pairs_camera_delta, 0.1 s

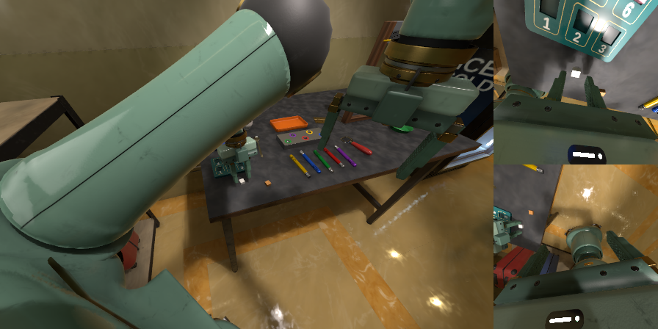R 188 -16 273, 0 72 69, 82 40 -42, 110. L -16 40 546, 13 85 51, 90 -32 31, 36. Camera 1237, 0 -72 -69

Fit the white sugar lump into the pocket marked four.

R: position x=+0 y=+0 z=+0 | L: position x=+0 y=+4 z=+2 grip=-2
